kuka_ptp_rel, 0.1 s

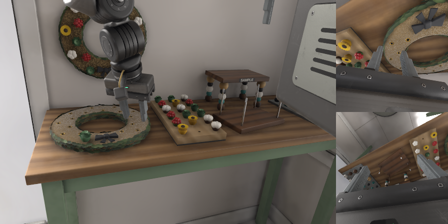R joints 144 -5 -131 104 -32 43 -159, 457 -14 334, 0 0 -100, 0 100 0, 110. L joints 94 60 -115 120 -53 -21 124, 482 349 78, 32 -12 -94, 34 94 0, 40. Torso joints 743. Camera -120 323 328, 92 -10 -37, -8 -100 5

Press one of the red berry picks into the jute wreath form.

R: PTP_REL {A1 0.35, A2 0.07, A3 0.10, A4 -0.14, A5 -0.06, A6 0.46, A7 -0.06}
L: PTP_REL {A1 0.62, A2 -3.80, A3 -0.29, A4 -0.50, A5 -0.77, A6 -0.36, A7 4.42}
SET_torso({t1 -3.2})
